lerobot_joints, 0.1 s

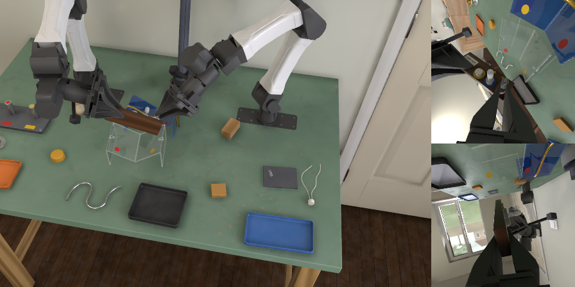R joints 12 3 102 71 18 -84, 314 -94 193, -18 93 -32, -98 -18 2, 16. L joints 52 -23 134 13 97 71, 266 0 164, 60 -57 -56, -9 64 -76, 11. Camera 1070 277 1012, -65 -9 -76, -17 98 3
{"right_j1.pos": 12.2, "right_j2.pos": 2.7, "right_j3.pos": 102.4, "right_j4.pos": 70.8, "right_j5.pos": 18.4, "right_j6.pos": -84.3, "right_grip.pos": 22, "left_j1.pos": 52.4, "left_j2.pos": -23.3, "left_j3.pos": 134.3, "left_j4.pos": 13.1, "left_j5.pos": 97.3, "left_j6.pos": 71.1, "left_grip.pos": 15}

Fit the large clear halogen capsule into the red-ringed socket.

{"right_j1.pos": 12.2, "right_j2.pos": 2.7, "right_j3.pos": 102.3, "right_j4.pos": 70.8, "right_j5.pos": 18.4, "right_j6.pos": -84.4, "right_grip.pos": 7, "left_j1.pos": 52.2, "left_j2.pos": -23.4, "left_j3.pos": 134.6, "left_j4.pos": 12.7, "left_j5.pos": 97.2, "left_j6.pos": 71.1, "left_grip.pos": 1}
